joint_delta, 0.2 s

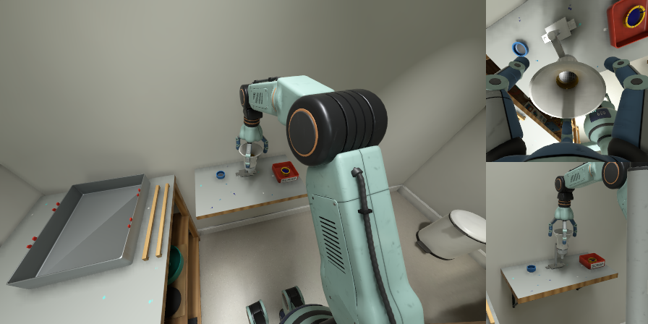R joints 0 27 73 0 71 147, 556 -4 198, 0 0 -100, -84 -54 0, 124, tips 0 -71 147, 61 35 147, -61 35 146. Torso joints 225. Camera 54 186 658, 69 -22 -69, -30 -95 0

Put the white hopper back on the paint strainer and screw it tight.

R500496489500515500501t500500500i500500500m499500500
